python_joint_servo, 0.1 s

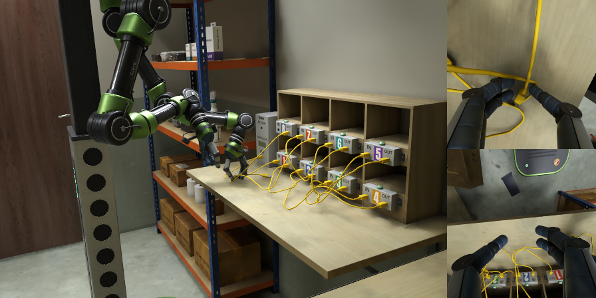R joints -29 -34 136 -43 -106 -67, 284 -214 1025, 26 0 -96, 0 100 0, 46, tips 0 -31 145, 12 31 147, -12 32 146. L joints -25 20 61 25 -112 35, 467 -15 886, 2 -7 -100, -99 -14 -1, 23, tips 0 21 146, 12 -19 146, -12 -19 146. Torso joints 798. Base. Camera -235 -1491 1402, 39 89 -23, 91 -41 -5
right.servo_j([-0.500, -0.594, 2.370, -0.759, -1.854, -1.163])
right.gripper.move(0.046)
right.move_thumb(0.000, -0.031, 0.145)
right.move_index(0.012, 0.031, 0.147)
right.move_middle(-0.012, 0.032, 0.146)
left.servo_j([-0.436, 0.354, 1.058, 0.437, -1.952, 0.606])
left.gripper.move(0.023)
left.move_thumb(0.000, 0.021, 0.146)
left.move_index(0.012, -0.019, 0.146)
left.move_middle(-0.012, -0.019, 0.146)
torso.move(0.798)
base.move(0.000, 0.000, 0.000)

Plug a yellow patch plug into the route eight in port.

right.move_thumb(0.000, -0.032, 0.145)
left.servo_j([-0.430, 0.355, 1.049, 0.404, -1.967, 0.578])
left.gripper.move(0.026)
left.move_thumb(0.000, 0.024, 0.147)
left.move_index(0.012, -0.020, 0.146)
left.move_middle(-0.012, -0.020, 0.147)
